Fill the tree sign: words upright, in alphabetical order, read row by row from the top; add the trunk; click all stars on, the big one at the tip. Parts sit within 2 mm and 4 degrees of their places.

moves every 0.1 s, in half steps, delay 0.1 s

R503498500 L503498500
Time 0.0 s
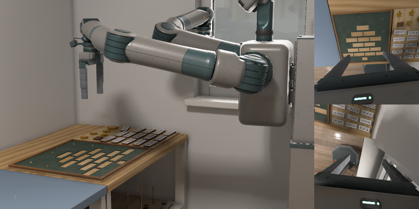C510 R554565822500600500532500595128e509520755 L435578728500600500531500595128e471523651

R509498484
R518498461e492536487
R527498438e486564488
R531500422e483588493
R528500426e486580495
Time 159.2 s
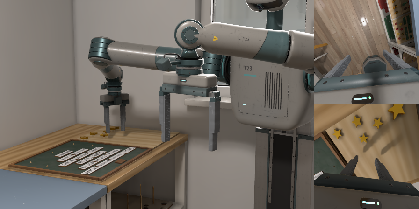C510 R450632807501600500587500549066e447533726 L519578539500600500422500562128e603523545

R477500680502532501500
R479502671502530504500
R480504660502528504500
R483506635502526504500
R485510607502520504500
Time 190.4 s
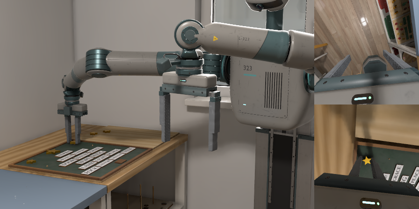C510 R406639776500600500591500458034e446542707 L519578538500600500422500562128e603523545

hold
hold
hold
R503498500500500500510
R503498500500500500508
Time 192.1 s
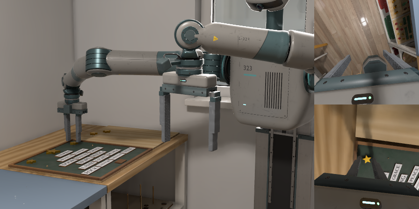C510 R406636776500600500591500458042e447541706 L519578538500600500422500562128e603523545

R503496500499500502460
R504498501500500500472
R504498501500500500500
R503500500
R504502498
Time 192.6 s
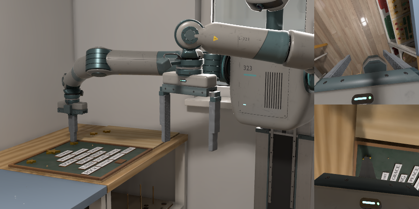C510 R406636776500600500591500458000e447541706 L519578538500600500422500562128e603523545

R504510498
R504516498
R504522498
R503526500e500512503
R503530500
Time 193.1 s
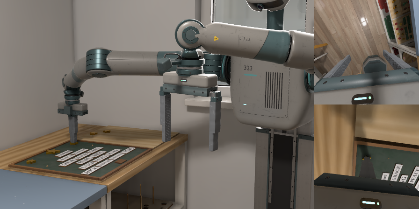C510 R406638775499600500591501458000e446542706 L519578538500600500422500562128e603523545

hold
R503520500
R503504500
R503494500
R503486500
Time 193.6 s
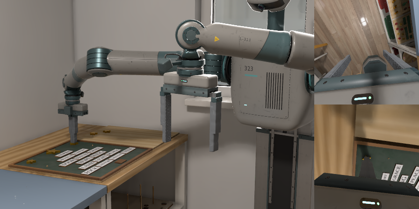C510 R406638775499600500591501458000e446542707 L519578538500600500422500562128e603523546

R503482500
hold
hold
hold
hold
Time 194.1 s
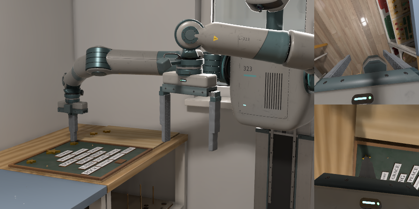C510 R406636775500600500591500458000e447540706 L519578538500600500422500562128e603523545

hold
hold
R508490516500496500540
R514484532500488500540
R524480563500478500540
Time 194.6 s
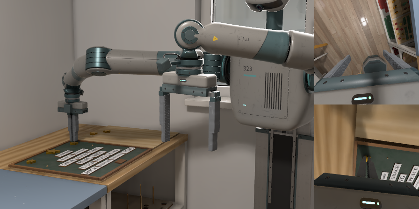C510 R407635776500600500591500459022e447540706 L519578538500600500422500562128e603523545

R531482588500468500511e498490568
R538484615500462500500
R544488632500456500500
R548494640500452500500
R550498641502452501500
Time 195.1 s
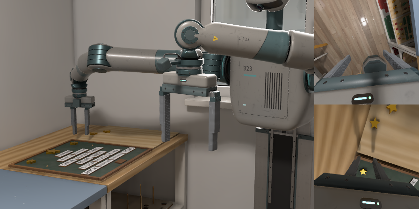C510 R413633795500600500598500480048e446539720 L519578539500600500422500562128e603523545

R545502633502454501500
R542504621502460501500e519512607
R535508599502466501500
R529510577502474501500
R519508553502482501500
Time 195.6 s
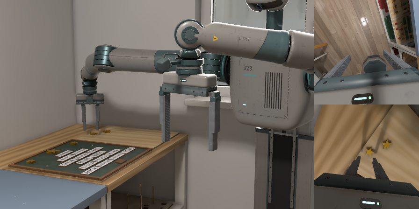C510 R421634819500600500600500509048e450541742 L519578539500600500422500562128e603523545

R513506534500488500500
hold
hold
hold
hold
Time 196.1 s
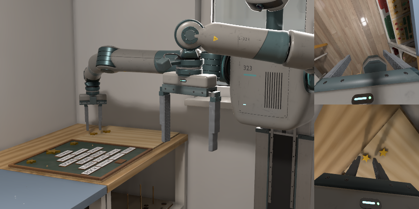C510 R422635825500600500599500516048e452543749 L519578538500600500422500562128e603523545

hold
R502504501
R500512503500500503500
R500518503
R502520501
R502516501
R503514500
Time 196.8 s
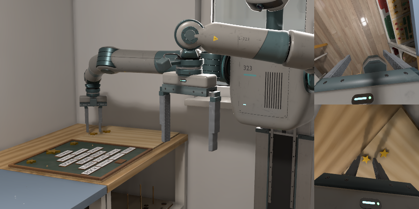C510 R422638825499600500599500516048e452543750 L519578538500600500422500562128e603523545

R503508500
hold
hold
hold
R503498500500500500485
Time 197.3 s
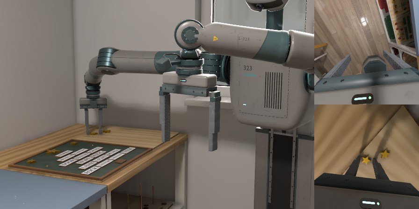C510 R422640825499600500599501516048e452544750 L519578538500600500422500562128e603523545

hold
hold
hold
R502496501500500500497
R502488501
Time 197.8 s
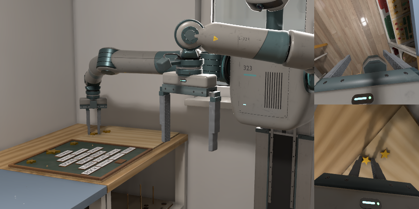C510 R422640825500600500599500516035e452544750 L519578538500600500422500562128e603523545

R502478497500498500500
R500468480500494500500
R496464458500488500500
R487466425500478500500
R479472392500468500500e477468398
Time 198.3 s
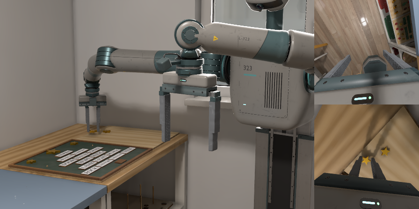C510 R421635820500600500598500521035e450542744 L519578539500600500422500562128e603523545

R472478360500460500500e478460372
R469484340500454500500
R468488328500452500500
R468494325500450500500
R469496323500450497500
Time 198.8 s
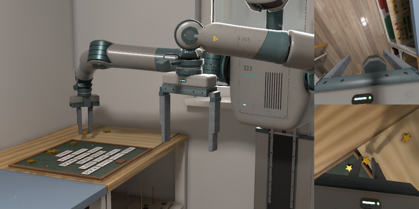C510 R415633793499600501589501546035e447535723 L519578538500600500422500562128e603523545

R469498323500448497500e511480363
R469498323500448497500e519480366
R467498322498448499500e526480371
R467496322500450500500e529490373
R467496322500450500500e534490380
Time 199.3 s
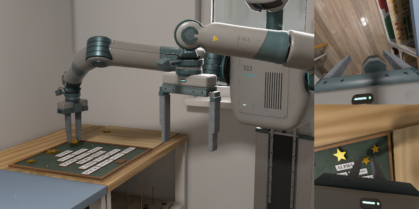C510 R408633759500600501568500574035e449531695 L519578538500600500422500562128e603523545

R467498322500450500500
R469498323498450499500
R468498325498448499500
R468502325498450499500e539512410
R470504336500452500500e536514422
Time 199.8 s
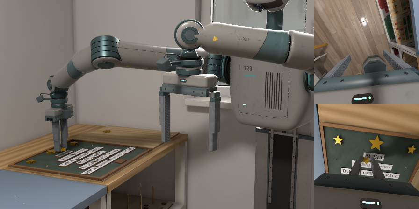C510 R401633724500600501539499592035e456529673 L519578538500600500422500562128e603523545

R474508351500458500500e532518434
R478510379499464502500e527520448
R484512405497472500500e518524464
R489512436497482500500e510520480
R495508459497488500500e505514489
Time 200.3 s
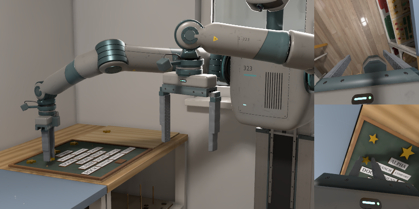C510 R395635699500600501514499599035e462532660 L519578538500600500422500562128e603523545

R498504479e501512496
Re502506497
hold
hold
hold
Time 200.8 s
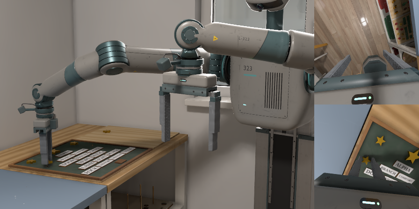C510 R395636695500600500510500599035e463533658 L519578538500600500422500562128e603523545

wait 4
R502500501502498501490
R502504501503494500490
R502508501503494500490
R502508501
R502508501
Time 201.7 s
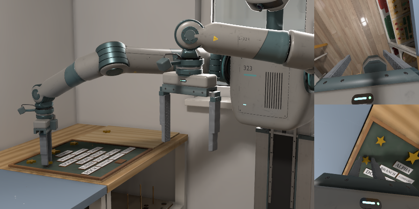C510 R394637695500600501508499600034e463534658 L519578538500600500422500562128e603523545

R502508501
R502506501
R503504500
hold
hold
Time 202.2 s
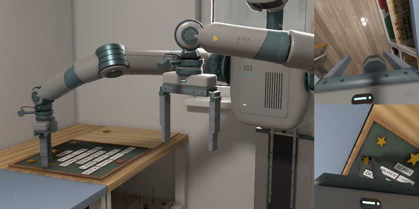C510 R394639695500600501507499600034e463536658 L519578538500600500422500562128e603523545

R502500501499500502510
R502500501500500500508
hold
R503496500500500500500
R504494501
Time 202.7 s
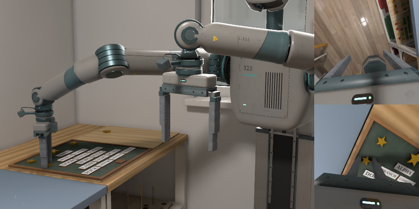C510 R394640695500600501507499600042e463536659 L519578538500600500422500562128e603523545

R504488501
R504482501
R503478500
R503480500
hold
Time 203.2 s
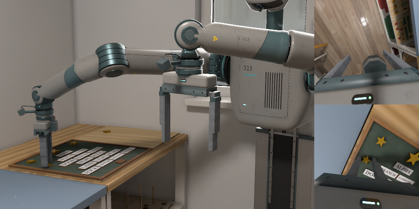C510 R394638695500600501508499600042e463535658 L519578538500600500422500562128e603523545

hold
hold
hold
R502496501500500500460
R502496501500500500460
R502496501500500500460
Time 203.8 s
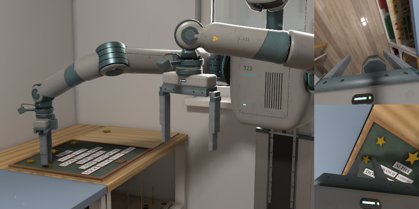C510 R394637695500600501508499600040e463534658 L519578538500600500422500562128e603523545

hold
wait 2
R504500501
R507504497
R507510497
R505516496
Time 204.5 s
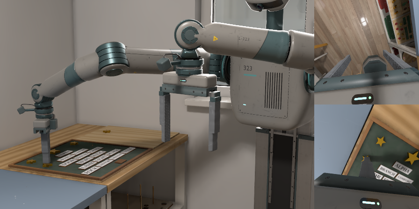C510 R394637695500600501508499600000e463534658 L519578538500600500422500562128e603523545

R504520498e495518504
R503526500e497516505
R503530500e494522505
hold
R503520500
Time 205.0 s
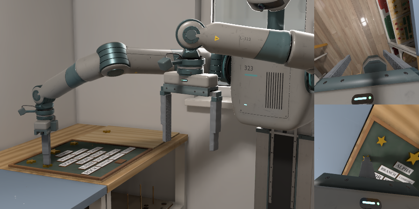C510 R395638695499600501507499600000e463535658 L520578538500600500422500562128e603523545

R503504500
R503494500
R503486500
R503482500
hold
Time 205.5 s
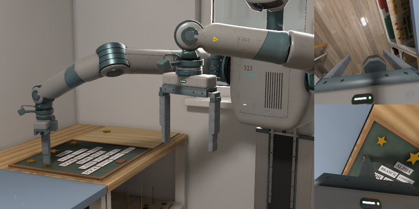C510 R395638694500600501508499600000e463535658 L519578538500600500422500562128e603523545

hold
hold
hold
hold
R509492519500506500540
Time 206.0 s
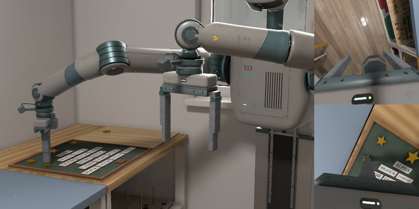C510 R395636694500600501508499600000e464533658 L519578538500600500422500562128e603523545

R515484540500512500540
R526480577499524502533e487482525
R533480609499534502500e478480541
R542484638499544502500e475476553
R548488657500550500500e468482566
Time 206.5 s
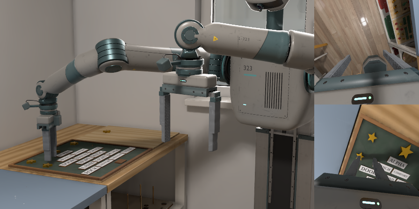C510 R398634704500600500518500598049e462531661 L519578538500600500422500562128e603523545

R551492669500554500500e463492577
R554494673501556498500e461496585
R554498673501556498500
R555498674501554498500
R555496674502554501500
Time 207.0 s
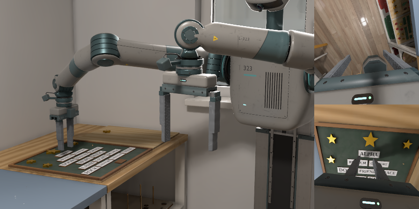C510 R408633739500600500554500584049e453528680 L519578538500600500422500562128e603523545

R555496674502554501500e466512613
R555496674502556501500e470516618
R552496675500556500500e475516625
R554498673500556500500e479522633
R554498676500556500500e486524633
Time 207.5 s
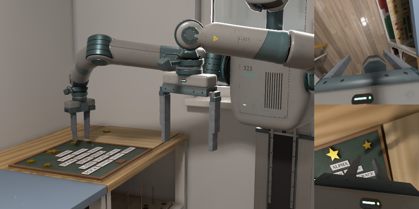C510 R418632773500600500581500559049e448530704 L519578538500600500422500562128e603523545

R555498674502556501500e492528639
R554496676502556501500e501528640
R554498673502554501500
R554500673502554501500
R550502661500550500500
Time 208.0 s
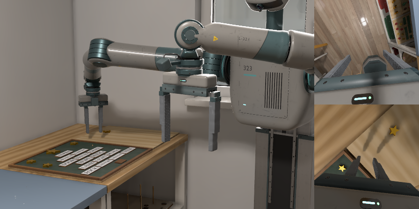C510 R428633806500600500597500524049e448536733 L519578538500600500422500562128e603523545

R546506646502546501500
R539508618502538501500
R532508594500530503500
R521506564500520503500
R514506542502512501500
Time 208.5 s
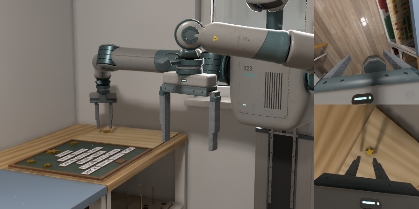C510 R435634830501600500600499498049e452541751 L519578539500600500422500562128e603523545

R508504520502506501500
hold
R503498502
hold
hold
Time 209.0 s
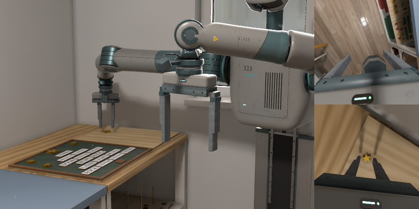C510 R437635835500600501600500493049e454543756 L519578538500600500422500562128e603523545

R500504503
R500512503
R500518503
R502520501
R502518501
R502514501
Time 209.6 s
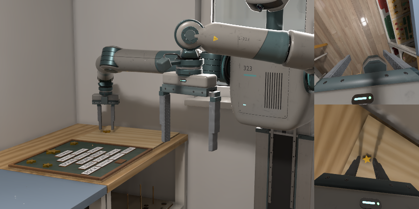C510 R437638836500600500600500493049e455543757 L519578538500600500422500562128e603523545

R502508501
hold
R503500500
hold
hold
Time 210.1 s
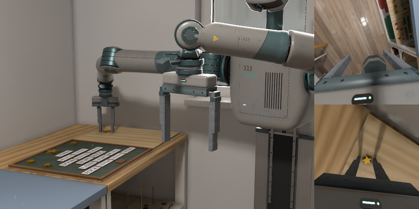C510 R436640836500600501600500493049e455544758 L519578538500600500422500562128e603523545

R503498500500500500484
hold
hold
hold
R503492500
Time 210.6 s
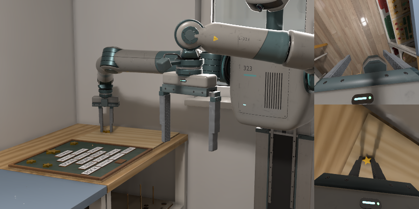C510 R437640836500600501600500493035e455544758 L519578538500600500422500562128e603523545

R503482500
R501472491499502502500
R500466476499504502500
R497466449500508500500
R492470418500512500500e472472419
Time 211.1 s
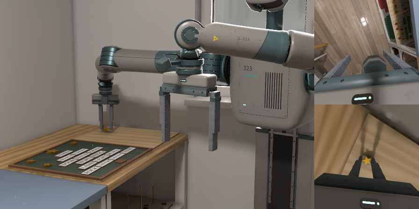C510 R436636834500600500600500492035e454543756 L519578539500600500422500562128e603523545

R487476390500516500500
R485482366498520499500
R484488354498522499500
R484492346498524499500
R484496344498524499500
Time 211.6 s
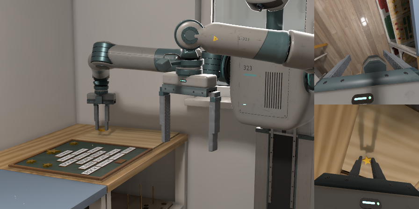C510 R433633811499600500598501480035e448537735 L519578538500600500422500562128e603523545

R484500344498524499500e496480354
R486502350500522500500e503482362
R485506362500520500500e508486375
R489510381498518499500e510494397
R491512405498514499500e510500421
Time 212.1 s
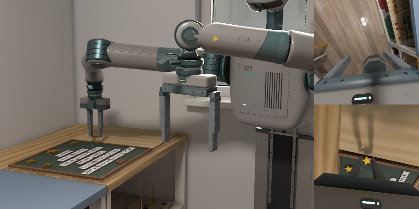C510 R429633782499600501594501465035e447533708 L519578538500600500422500562128e603523545

R495514430498510499500e509504440
R498510454e506504460
R500506473500504500500
hold
hold
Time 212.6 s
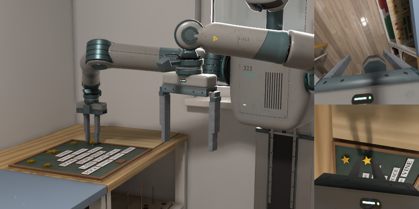C510 R428636770500600500591500460035e449533696 L519578538500600500422500562128e603523545

hold
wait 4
R502502504500504500490
R504506505500508500490
R504510505500508500490
R502510504
